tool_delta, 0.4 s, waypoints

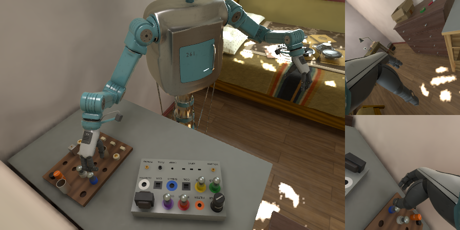R -293 622 402, 1 100 -1, -27 -1 -96, 38, tips 15 20 124, 24 73 125, 7 73 125. L 614 611 851, 0 100 0, -47 0 88, 96, tips 15 12 123, 21 -106 124, 4 -106 125. Base. Camera 816, -2 70 72, 100 3 0

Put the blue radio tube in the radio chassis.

R432504564500499514501t500500500i500500500m500500500 L500500500500500500500 B500500500
